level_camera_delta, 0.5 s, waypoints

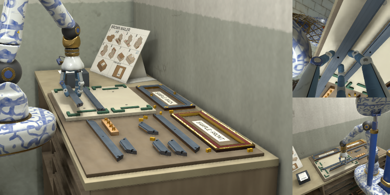R -298 470 1951, 1 100 -1, 96 -1 29, 40, tips 0 -28 153, 25 14 152, -25 14 152. Base. Camera 554, 0 25 97, 100 0 0

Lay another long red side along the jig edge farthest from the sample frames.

R468511542501499501486t500510497i498494499m502494499 B500500500
